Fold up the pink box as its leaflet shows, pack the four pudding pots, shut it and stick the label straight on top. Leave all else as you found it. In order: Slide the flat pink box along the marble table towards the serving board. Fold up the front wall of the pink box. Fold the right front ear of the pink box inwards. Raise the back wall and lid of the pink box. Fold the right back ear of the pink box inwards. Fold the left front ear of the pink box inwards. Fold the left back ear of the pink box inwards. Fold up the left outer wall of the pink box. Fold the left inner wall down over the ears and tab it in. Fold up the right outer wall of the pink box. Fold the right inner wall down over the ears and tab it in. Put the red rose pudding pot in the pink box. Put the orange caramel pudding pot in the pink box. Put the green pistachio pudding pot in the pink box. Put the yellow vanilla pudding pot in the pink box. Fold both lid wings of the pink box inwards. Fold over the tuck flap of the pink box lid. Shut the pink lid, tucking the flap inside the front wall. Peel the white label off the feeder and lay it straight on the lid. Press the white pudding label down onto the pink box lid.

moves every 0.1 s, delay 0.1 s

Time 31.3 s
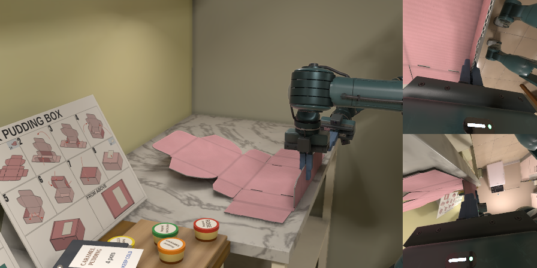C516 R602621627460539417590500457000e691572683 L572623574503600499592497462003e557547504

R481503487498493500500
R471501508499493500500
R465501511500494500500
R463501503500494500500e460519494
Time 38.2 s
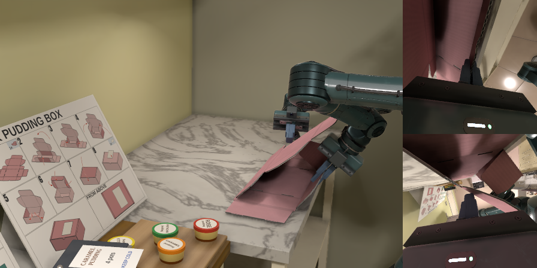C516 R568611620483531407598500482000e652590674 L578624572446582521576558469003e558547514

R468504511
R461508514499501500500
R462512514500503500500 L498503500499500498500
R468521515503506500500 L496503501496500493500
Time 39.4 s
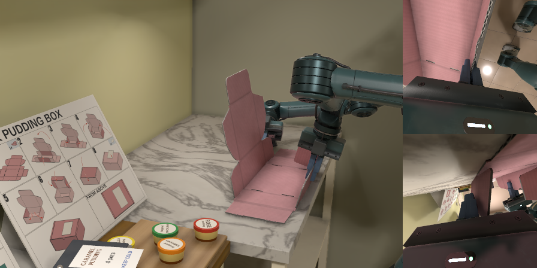C516 R547622629474534410596500472000e633590663 L574623574485599506591516462003e558543505

L494506502493500486500
L496506502495500491500
hold
hold
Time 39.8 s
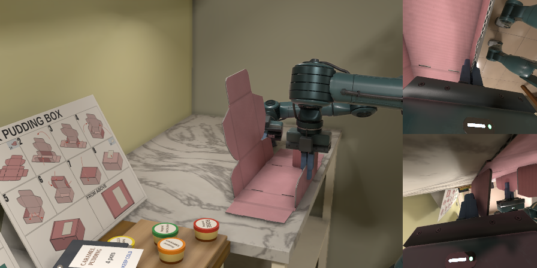C516 R547622629474534410596500472000e633590663 L573623574503600499593497462003e558545505

hold
hold
R499500500
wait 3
R500505511502508499500
R501509521503515498500e528502517
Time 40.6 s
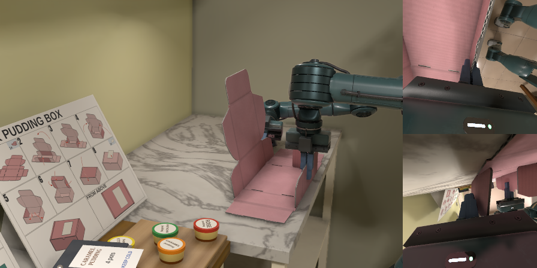C516 R546622629473534410596500471000e635590664 L572623574502600499593498462003e558545505

R503510527503518498500
R506508524503518498500
R515500514502516499500
R524492502502512499500
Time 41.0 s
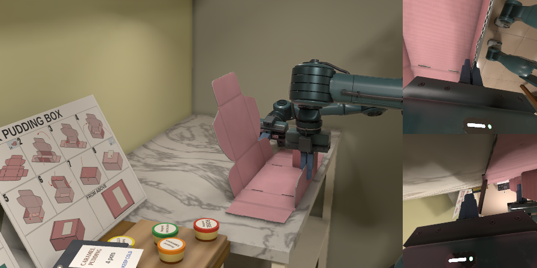C516 R549625639452540422585500447000e651591673 L572623574502600499593498462003e558545505

R525487487501509499500
R520487474500508500500
R508490466499507500500
R496493463499507500500
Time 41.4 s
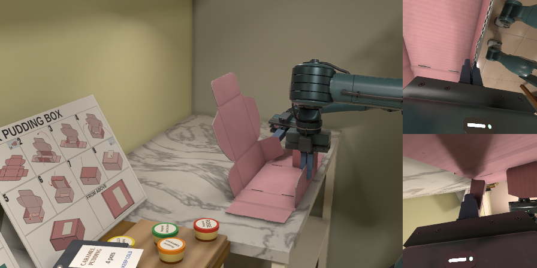C516 R558620633441541431576500435000e665588678 L572623574502600499593498462003e558545505

R485498468499506500500
R479504473499505500500
R476510479500503500500
R477512483500502500500
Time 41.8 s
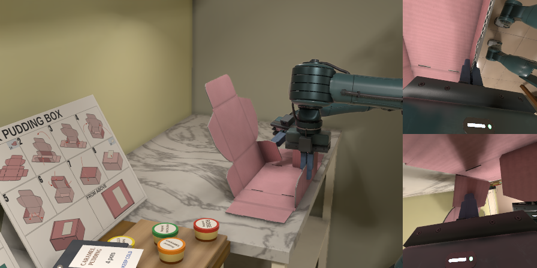C516 R552620620435541436570500429000e657589676 L572623574502600499593498462003e558545505

R485508491e485502494
R496503500
R512496516500496501500
R525491529498491501540
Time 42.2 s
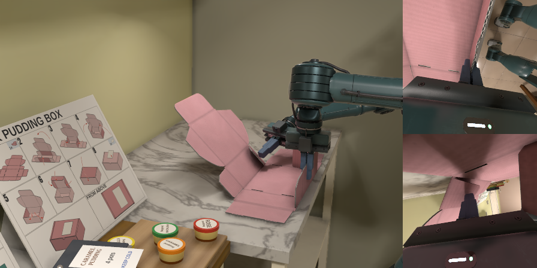C516 R548622617435540436570500429000e656590675 L572623574502600499593498462003e558545505

R529487534497487502540
R528486531496486503540
R524487526495485504540
R518489520495484504540
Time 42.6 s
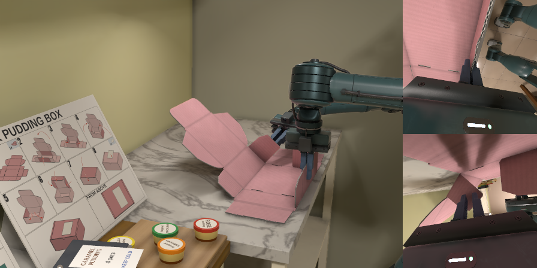C516 R560616631446535423582500442022e664589677 L572623574502600499593498462003e558545505

R511492511496487503540
R505493504497491502540
R501496499498494501540
R499497497498496501540
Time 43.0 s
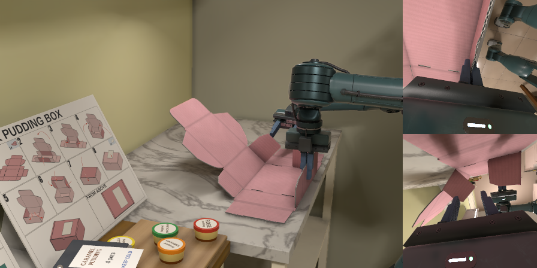C516 R564613635459528414590500457058e660590676 L572623574502600499593498462003e558545505

R498499495498496500540
R497498495498496500539
R497499496
hold
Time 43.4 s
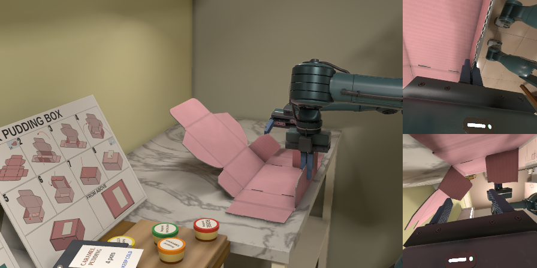C516 R563611633463526411593500462094e657590675 L572623574502600499593498462003e558545505

hold
hold
R486501490
R474501479500499500500
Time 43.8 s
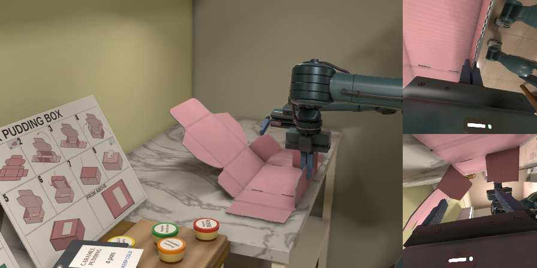C516 R563612632463526411592500462110e656591674 L572623574502600499593498462003e558545505

R476501473
R487501475
R501501482
R511501489e513499506
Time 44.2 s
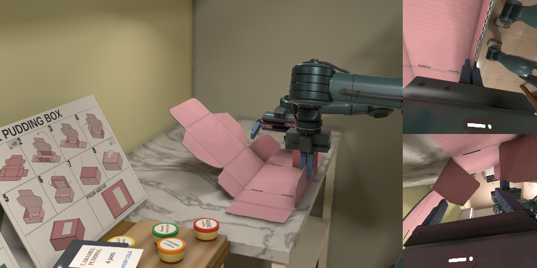C516 R555612621464526410593500463110e650593671 L572623574502600499593498462003e558545505

R516502493
R517502493500500500491
R517505493
R517507493500500498472
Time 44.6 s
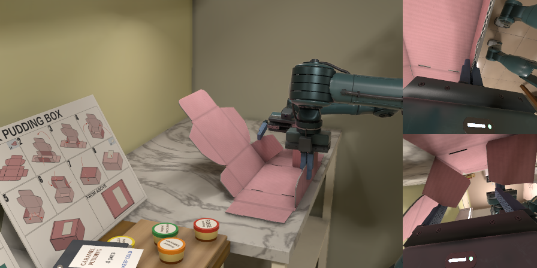C516 R562611618463525411593502462105e657592674 L572623574502600499593498462003e558545505

R515510494
R512512495499499498478
R509513496
R506513498
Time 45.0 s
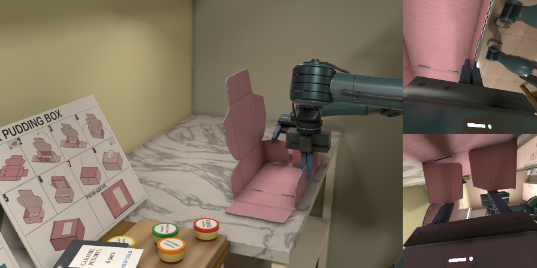C516 R568613615464525410593502463070e662593674 L573623574502600499593498462003e558545505

R503511499
hold
hold
R503510499 L499506501500500501540
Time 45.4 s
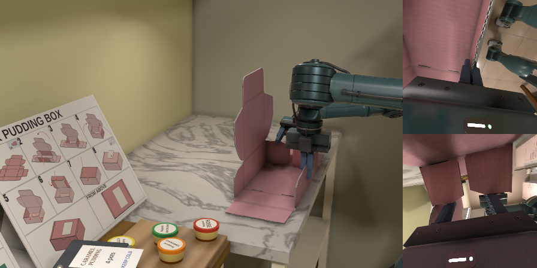C516 R568613615463524410593502462069e662593674 L573623574502600499593498462003e558545505

L500507501500499501540
L500506501500499501540
R503509499 L499500498500500501536
L489499481e500493481
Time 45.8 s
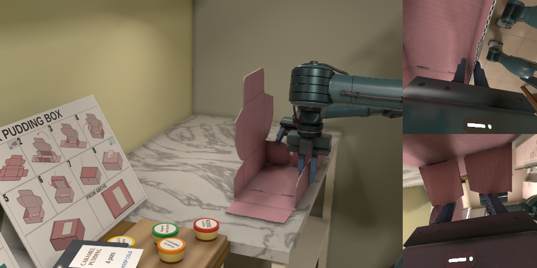C516 R568613615463524410593501462069e663593674 L573625574500600500593500463028e558546505

L478499463
L475499456
L476500459
L473500470
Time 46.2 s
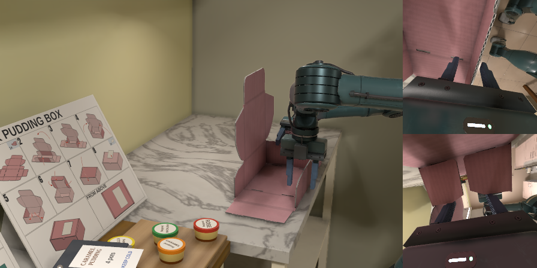C516 R569613615463524410593500462070e663593674 L565624559500600500593500463050e559544487

L469500482
L469501502e499500503
L472501520e495501523
L480500533e494502534
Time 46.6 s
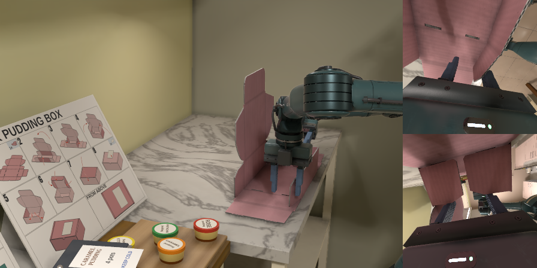C516 R569613615463524410593500462069e663593674 L553624555500600500593500463050e559545486

L490500538e495503538
L503500537e497502535
L515500533e499501530
L523501526e500500524
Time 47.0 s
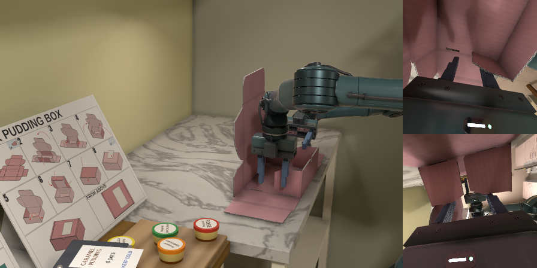C516 R569613615463524410593500462069e663593674 L550624569500600499593500463050e557546501

L524500519
L516500510
L506501504
hold
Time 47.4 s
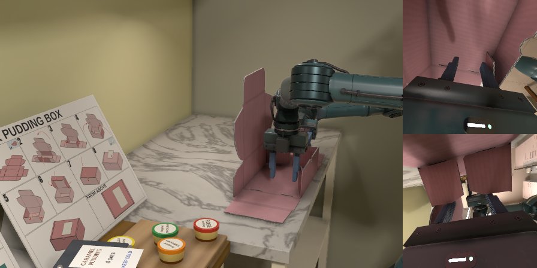C516 R569613615463524410593500462070e663593674 L558624576500600500593500463050e558545506

hold
hold
L495499490504494497460
L490497480509488494460
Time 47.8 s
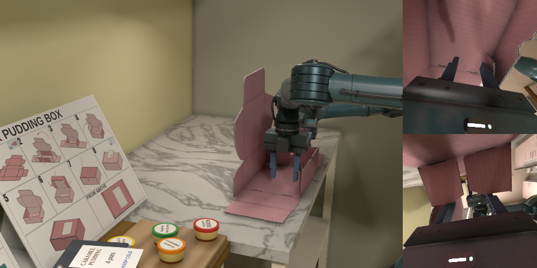C516 R569613615464524410593500462070e663593674 L557624575501600502594499466048e557546503

L487495475511486493460
L487495476510486493461
L487495477510487493500
L488496479510487493500
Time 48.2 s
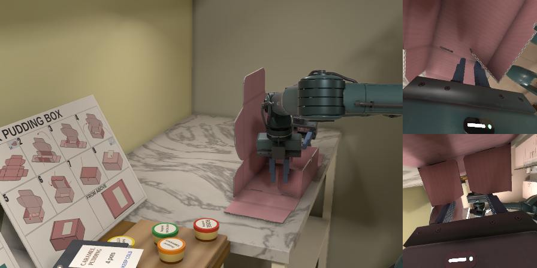C516 R569613615464524410593500462070e663593674 L552622564509598519599494485012e560549483

L486496482509486493500
Re501501500 L486497485508486491500e509504474
L486499489507486490500
L485499492506487490500
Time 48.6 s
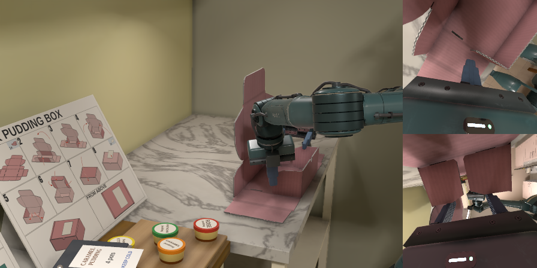C516 R569613615464524410593500462070e662593674 L547621557515593534598482505000e564551471

L486500494506487489500
L485500495506486489500
L485500495506486489500
L485500494506487489500
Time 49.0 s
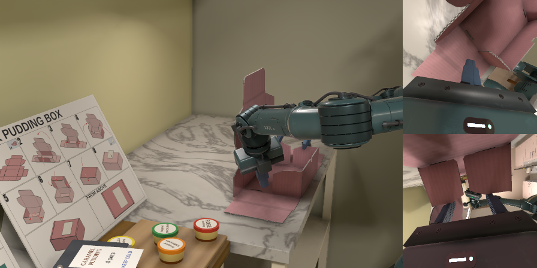C516 R569613615464524410593500462070e663593674 L540620555521586546591466522000e566555467

L485499495506487489500
L484499494506487489500
L484499494506487489500
L484500495506486489500
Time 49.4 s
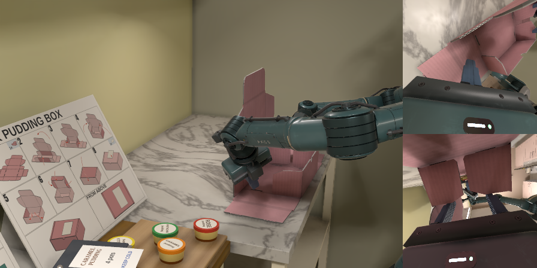C516 R569613615464524410593500462070e663593674 L534620552525577559579449534000e567559465

L484500495506486489500
L484499495506487489500
L484499496506487489500e501504499
L484500499506487489500
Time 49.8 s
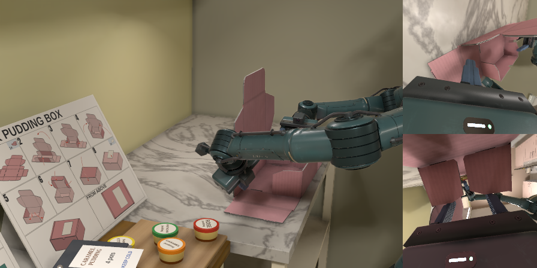C516 R569613615464524410593500462070e663593674 L527619549523567570561434543000e568562464

L484500503506487489500
L484501507506487488500
L483501510506488488500e499517509
L484502512506488488500e499519510
